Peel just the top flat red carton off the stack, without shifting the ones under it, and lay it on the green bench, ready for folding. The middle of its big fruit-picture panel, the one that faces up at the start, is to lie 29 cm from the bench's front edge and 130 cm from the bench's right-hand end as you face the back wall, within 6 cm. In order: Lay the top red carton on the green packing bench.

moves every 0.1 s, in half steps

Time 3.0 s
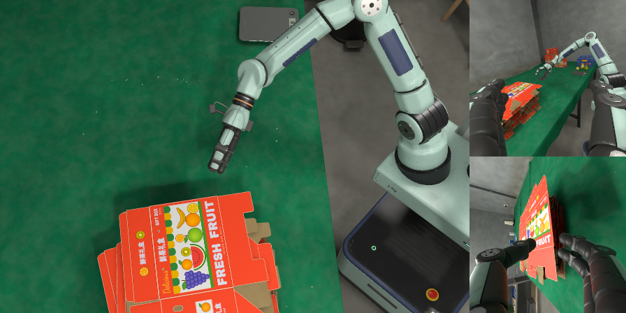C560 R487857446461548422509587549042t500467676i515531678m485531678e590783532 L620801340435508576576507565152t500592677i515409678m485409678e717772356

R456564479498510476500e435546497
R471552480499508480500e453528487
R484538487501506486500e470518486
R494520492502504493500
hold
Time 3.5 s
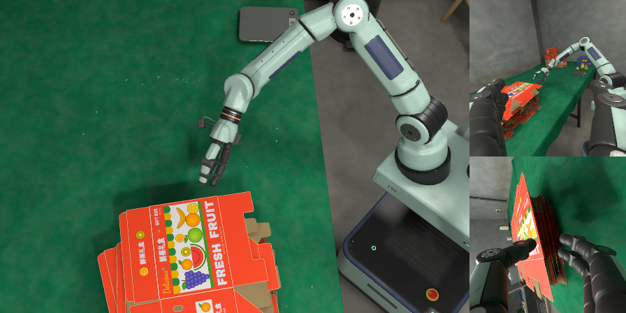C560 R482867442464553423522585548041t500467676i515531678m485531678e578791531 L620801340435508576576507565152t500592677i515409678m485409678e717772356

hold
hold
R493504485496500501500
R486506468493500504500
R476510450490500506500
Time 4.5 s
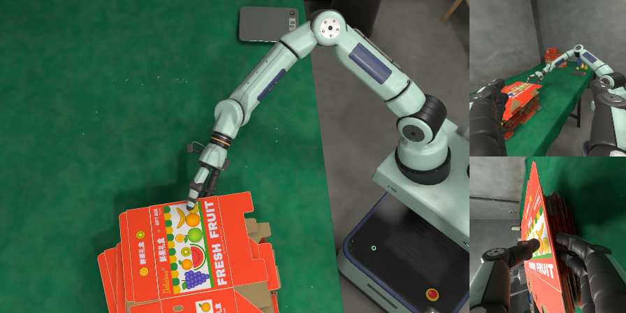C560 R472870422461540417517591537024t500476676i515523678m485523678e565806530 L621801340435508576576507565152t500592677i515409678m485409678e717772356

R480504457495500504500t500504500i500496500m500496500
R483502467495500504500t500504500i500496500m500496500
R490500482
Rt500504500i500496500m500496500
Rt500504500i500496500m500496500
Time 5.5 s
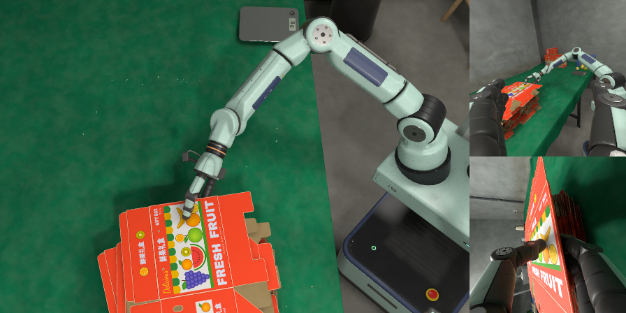C560 R470869416461536415515593532004t500486676i515513678m485513678e560812528 L620801340435508576576507564152t500592677i515409678m485409678e717772356

R502468499487500506500t500504500i500501500m500500501
R500452497479500510500t500502499i500498499m500498499
R500444497476500512500t500510495i500492496m500492496e497568552
R500440497475500513500t500516491i500485493m500484492e496578551
R502436496472500513500t500519490i500484493m500482492e496584545
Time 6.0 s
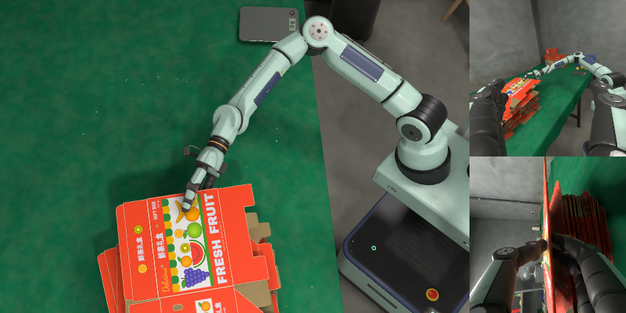C560 R470855415458516411507599515000t500489675i515509677m485512677e560823538 L620801340435508576576507564152t500592677i515409678m485409678e717772356

R502434496470500514500i500486494e494590536
R500434497470500514500i500487495
R500436497469500513500
R500448497475500511500i500488495
R500464497481500508500
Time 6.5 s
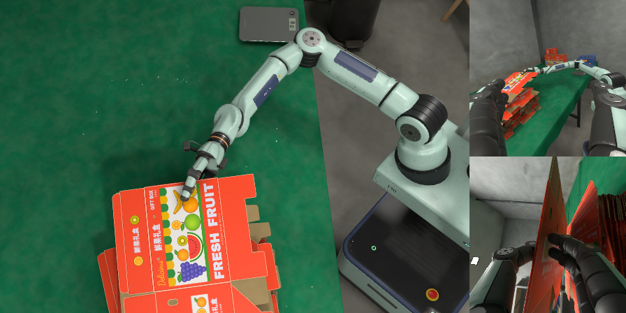C560 R470840414458492410496600493000t500488676i515508676m485511677e558843543 L620801340435508576576507564152t500592677i515409678m485409678e717773356

R502478499
hold
hold
R500500500497500500500t500521489i500489496
hold
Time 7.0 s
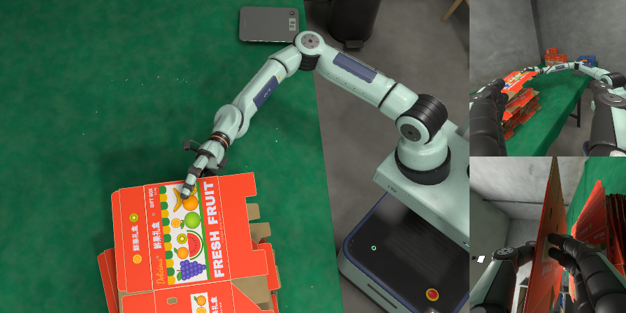C560 R470838414458489410495599490000t500488676i515508676m485511677e558847544 L620801340435508576576507564152t500592677i515409678m485409678e717773356

R502498506
R505498522
R512498545498500501500
R518498574498498501500
R524496594
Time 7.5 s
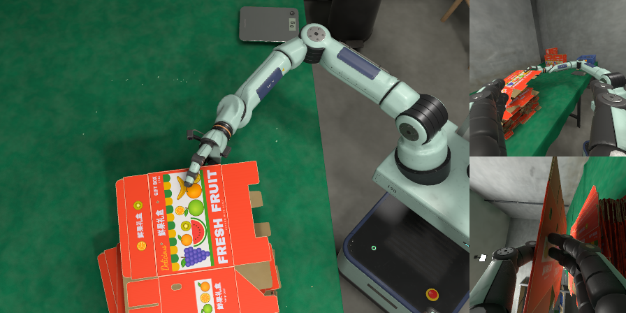C560 R472838426458488410495599490000t500488676i515508676m485511677e563846550 L620801340435508576576507564152t500592677i515409678m485409678e717773356

R526496606498498501500
R529496609500498503500
R527498610500496503500
R527496610
R526498612498496501500e563482544
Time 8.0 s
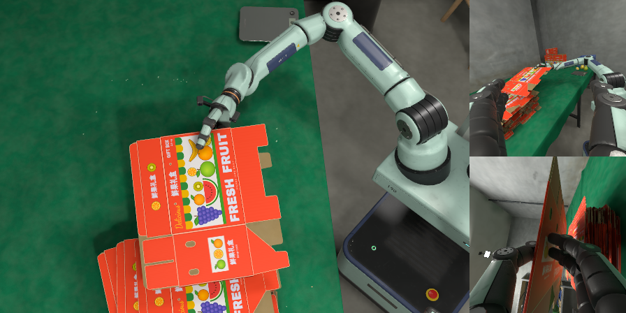C560 R479837454459488409493599490000t500488676i515508676m485511677e579838565 L620801340435508576576507564152t500592677i515409678m485409678e717773356

R526496612500496503500e562486540
R526500612i500490496
R527502610
R527504610498496501500
R527506610500496503500
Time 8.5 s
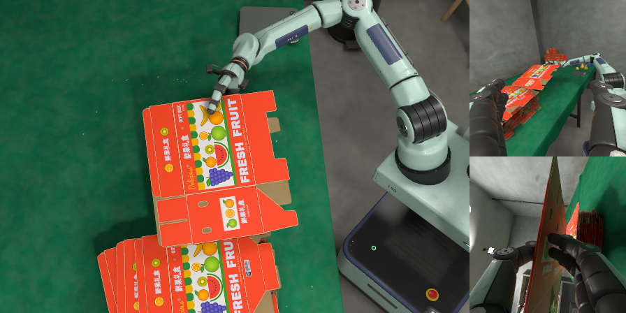C560 R486838483461489408492599491000t500488676i515508676m485511677e595833574 L620801340435508576576507564152t500592677i515409678m485409678e717772356

R526512612501496502500
R527518610501496502500e537508519
R526524609501496502500e534518519
R523532606503498500500e527522517
R524544600504498499500e522522513
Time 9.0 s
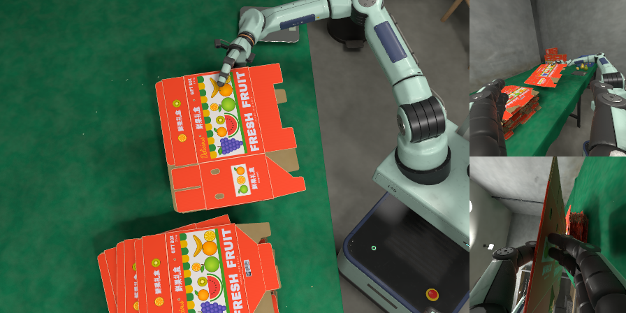C560 R492844511463491408491599494000t500488676i515508676m485511677e605835579 L620801340435508576576507564152t500592677i515409678m485409678e717772356

R523554593506496498500e513524510
R518568584506496498500e504532507
R516578575509498498500e501536507
R516586565515498496500e501528504
R514586554520498493500e496516501
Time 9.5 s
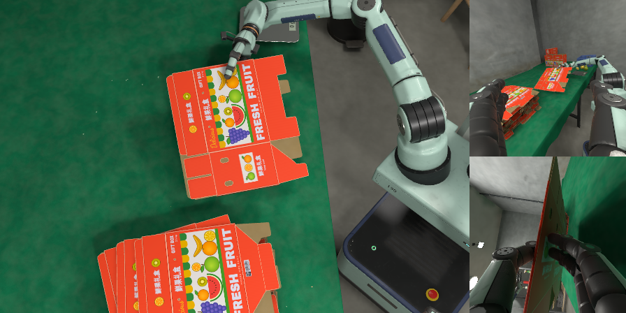C560 R497863531464502407494600504000t500488676i515508676m485511677e607841581 L620801340435508576576507564152t500592677i515409678m485409678e717772356

R509582539526498491500t500522488i500491497e492498496
R505576525529498488500e488482492
R503564513529498488500e489474491
R501554507528500490500e489470491
R501548504528500490500e491466489
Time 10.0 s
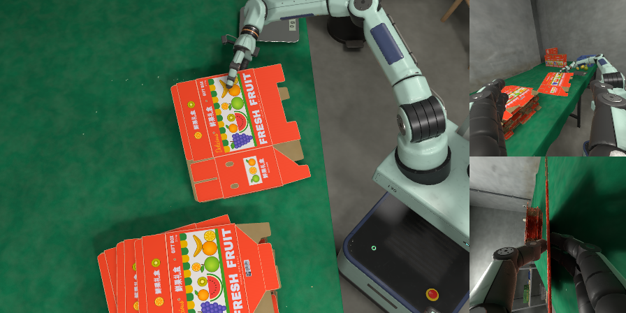C560 R498881536466528410502596529000t500490675i515509677m485511678e605838579 L620801340435508576576507564152t500592677i515409678m485409678e717772356

R501542502528500490500e490464488
R500538500525500489500t500519490i500488495m500482492e491466486
R500536497524498491500e488470486
R500536497522498492500e486472486
R499532498520500493500e488472486
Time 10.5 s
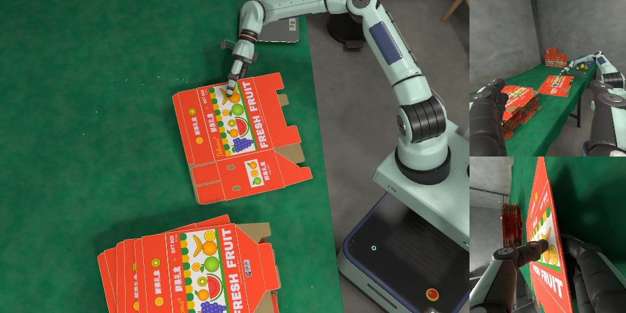C560 R498892536469548418509587548000t500491674i515512678m485512678e602830576 L620801340435508576576507564152t500592677i515409678m485409678e717772356

R500528500518500493500e491480489
R502518499513498494500t500517491i500484493e492484491
Re495490494
R500502500504500499500
hold
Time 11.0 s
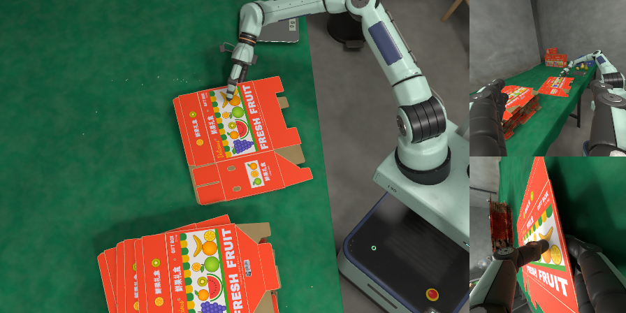C560 R498896536470555422511583554000t500491674i515512678m485512678e601827575 L620801340435508576576507564152t500592677i515409678m485409678e717772356

hold
R500500500504498499500t500514493i500485494m500484492
Rt500506497i500494497m500493497
Rt500499500i500499500m500501500
R500500503502500499500i500501500
